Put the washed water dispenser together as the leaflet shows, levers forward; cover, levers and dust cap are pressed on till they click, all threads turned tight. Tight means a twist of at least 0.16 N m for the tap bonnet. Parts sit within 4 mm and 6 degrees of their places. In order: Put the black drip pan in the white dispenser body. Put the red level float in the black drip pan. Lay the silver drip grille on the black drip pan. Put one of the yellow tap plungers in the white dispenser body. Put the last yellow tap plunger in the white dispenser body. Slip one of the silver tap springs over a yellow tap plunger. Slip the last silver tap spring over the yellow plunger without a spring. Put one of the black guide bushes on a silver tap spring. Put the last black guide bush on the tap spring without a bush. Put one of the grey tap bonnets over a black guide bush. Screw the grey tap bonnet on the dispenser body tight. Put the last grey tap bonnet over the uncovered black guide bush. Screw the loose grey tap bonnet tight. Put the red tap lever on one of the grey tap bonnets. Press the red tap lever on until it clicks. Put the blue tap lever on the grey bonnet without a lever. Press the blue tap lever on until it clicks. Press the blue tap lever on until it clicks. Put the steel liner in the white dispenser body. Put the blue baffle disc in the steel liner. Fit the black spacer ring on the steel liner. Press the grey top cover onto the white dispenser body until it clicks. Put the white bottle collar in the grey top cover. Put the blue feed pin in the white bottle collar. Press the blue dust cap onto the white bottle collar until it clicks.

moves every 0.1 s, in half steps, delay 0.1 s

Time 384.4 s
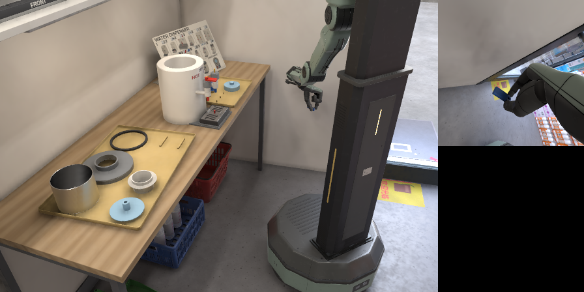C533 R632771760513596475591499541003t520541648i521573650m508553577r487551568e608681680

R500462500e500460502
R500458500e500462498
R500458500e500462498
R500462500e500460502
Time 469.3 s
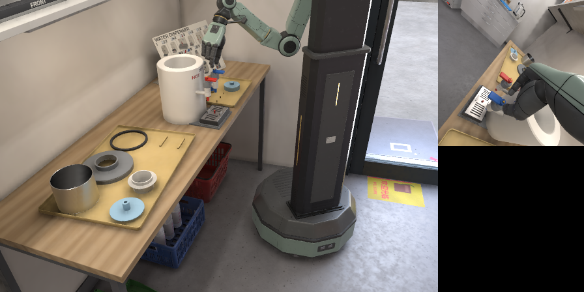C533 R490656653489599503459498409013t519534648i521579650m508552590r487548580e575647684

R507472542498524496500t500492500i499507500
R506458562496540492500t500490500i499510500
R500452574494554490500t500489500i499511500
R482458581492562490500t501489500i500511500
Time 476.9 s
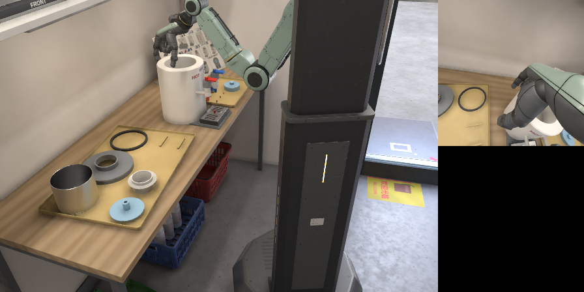C533 R442636615482597482429499570056t520505648i519607650m508552590r487548580e532640577

B499501567
B499501566
B499502565
R500498500 B499502562
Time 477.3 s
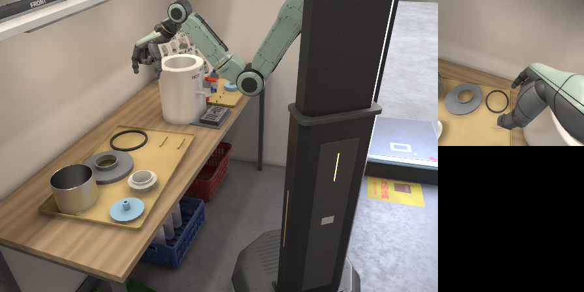C533 R427636581486597478414500552056t520505648i519607650m508552590r487548580e525640567

B499502560
B499502559
B499502556
B499502553
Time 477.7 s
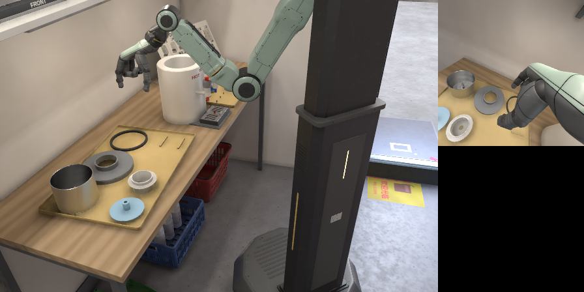C533 R422636555490597476407499537056t520505648i519607650m508552590r487548580e520640557

B499502548
R500500502 B499502545
B499502541
B499502537
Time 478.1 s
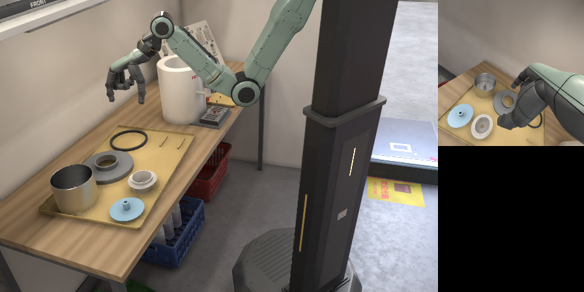C533 R421636530494597475402499521056t520505648i519607650m508552590r487548580e517640548

B498502533
B498502529
R502500502 B498502525
B499502520
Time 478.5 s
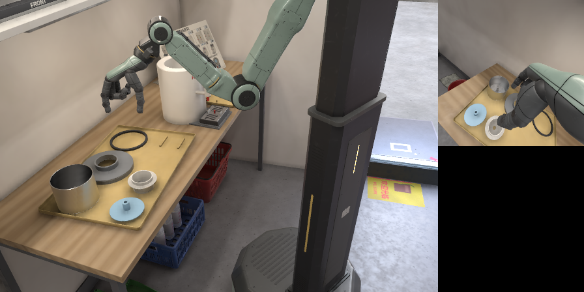C533 R422636512497597475400499509056t520505648i519607650m508552590r487548580e517640542

R500500502500502500500 B499502515
B498502510
R500498502 B498502506
hold
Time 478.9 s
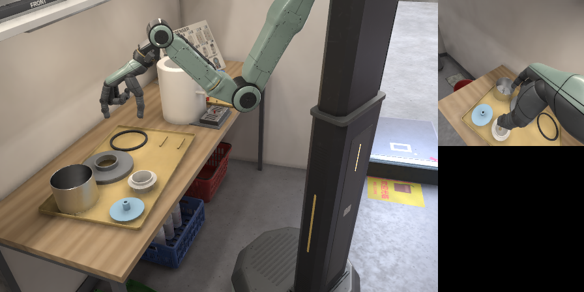C533 R424636505498597475400499505056t520505648i519607650m508552590r487548580e517640539

hold
hold
R476516503498504500500 B500500500
R450534503498508500500
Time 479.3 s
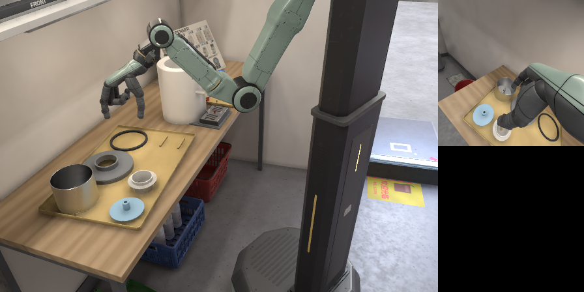C533 R424636504498597475400499505056t520505648i519607650m508552590r487548580e517640538

R428544504498512500500
R412550506496518500500
R406552507494522502500
R404552507494524504500
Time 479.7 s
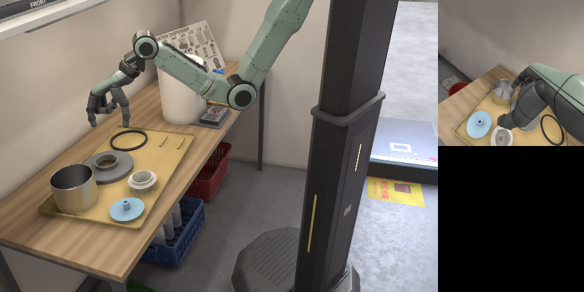C533 R412644504497596473401500512056t520505648i519607650m508552590r487548580e512637538

R406554507494526504500
R408558506494526504500
R416562506494524504500
R426568506494524506500
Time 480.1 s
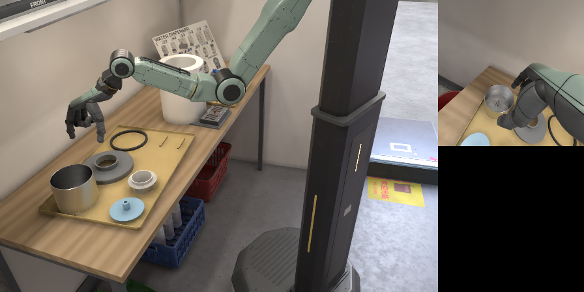C533 R388657506491595469405501531056t520505648i519607650m508552590r487548580e502631537

R442576506496522506500
R456584503496520504500
R474576503496516504500
R490564500498510504500
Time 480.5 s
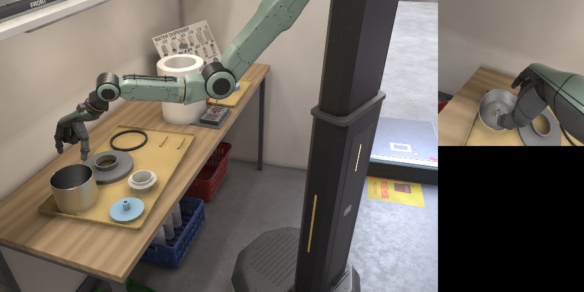C533 R374674506485593468411501546056t520505648i519607650m508552590r487548580e495625535

R498548500500506504500
R500534500
R502520500
hold
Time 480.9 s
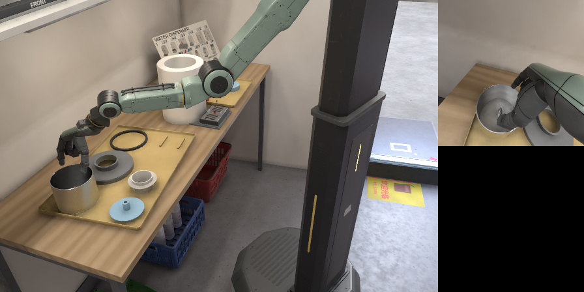C533 R372685507482593467413500550056t520505648i519607650m508552590r487548580e494623534

hold
hold
hold
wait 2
R502516500
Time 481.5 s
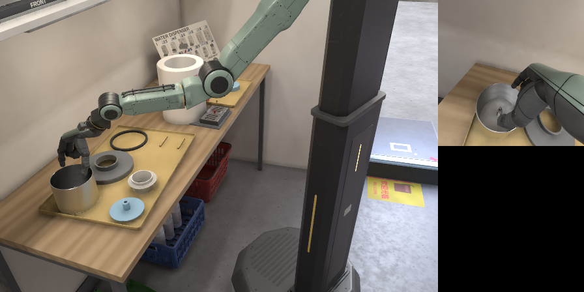C533 R372686507481593468413500550056t520505648i519607650m508552590r487548580e494624534

R504530498
R502530494
R498526492
R496522494
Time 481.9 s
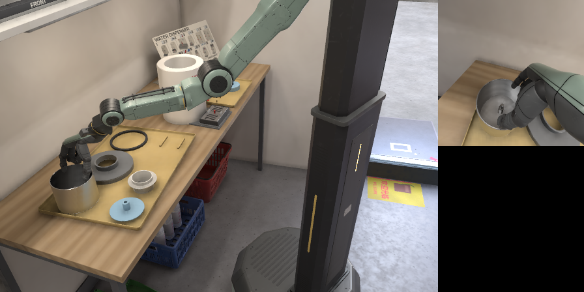C533 R373692506481593468413500550056t520505648i519607650m508552590r487548580e493623534

R496518494
R498510496
hold
hold
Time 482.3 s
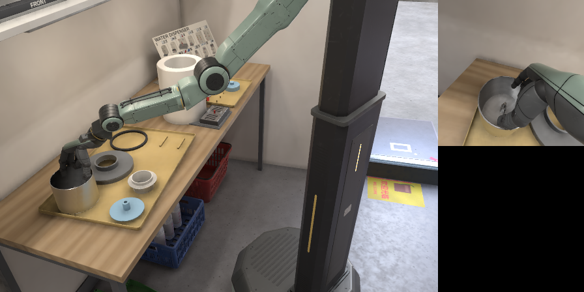C533 R372695504481593468413500550056t520505648i519607650m508552590r487548580e491620532

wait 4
Rt508498502i505503501
Ri505509499
Rt506496501i505510499
Rt501492500i504508499
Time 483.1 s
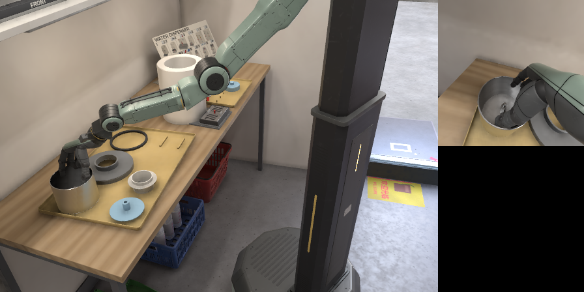C533 R372695505481593468413500550060t526503650i523611651m508552590r487548580e491620532

Rt499491499i505506499
Rt499488498i506507499
Rt499481494i506508498
Rt499477493i503510498
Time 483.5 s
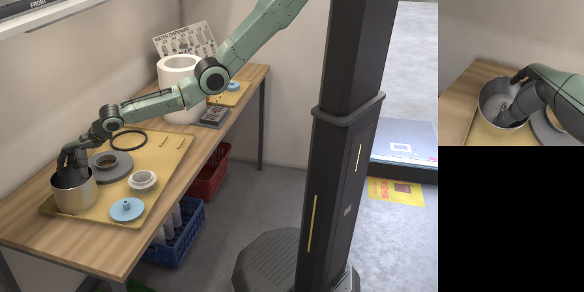C533 R372695505481593468414500550066t527499651i529615650m508552590r487548580e491620532

Rt500475491i498511497
Rt500477492i495511497
Rt500476491i495511497
hold
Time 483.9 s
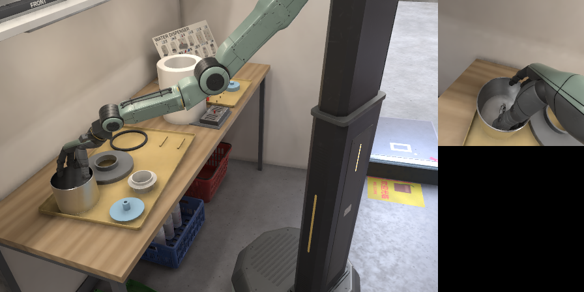C533 R372695505481593468413499550068t526495649i529611651m508552590r487548580e491620532

R502500502
R502488502
R502472502
R502456502
